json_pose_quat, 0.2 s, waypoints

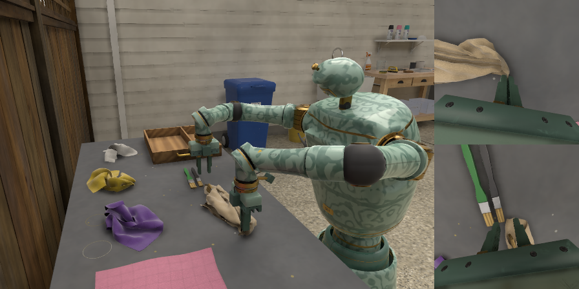R 574 -244 66, 0 0 -100, -100 2 0, 28. L 559 117 41, 0 1 -100, 1 100 1, 2. Base. Camera 886 816 563, -31 -89 -33, -94 33 0
{"right": {"position": [0.574, -0.244, 0.066], "rotation": [0.001, -0.702, 0.712, 0.001], "gripper": 0.028}, "left": {"position": [0.559, 0.117, 0.041], "rotation": [0.000, 0.005, 1.000, 0.003], "gripper": 0.002}, "base": [0.000, 0.000, 0.000]}

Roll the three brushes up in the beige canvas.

{"right": {"position": [0.572, -0.207, 0.066], "rotation": [0.004, -0.707, 0.707, 0.005]}, "left": {"gripper": 0.003}}
